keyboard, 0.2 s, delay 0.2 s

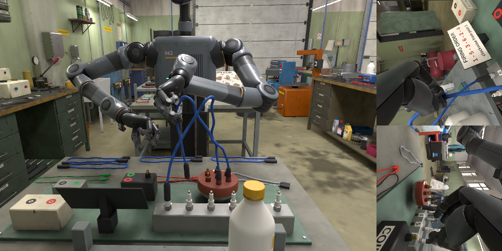R -148 303 807, 22 61 -76, 97 -23 9, 26, tips 17 25 123, 25 68 125, 6 68 124, -13 40 67. L -36 172 670, 38 57 -73, 89 -2 45, 0, tips 17 -40 124, 24 -50 125, 6 -45 121, -14 -43 56. Base. Camera 473, 0 28 96, 100 1 0

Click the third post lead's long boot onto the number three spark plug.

R> d28 f11 s14 k7 q3 x1
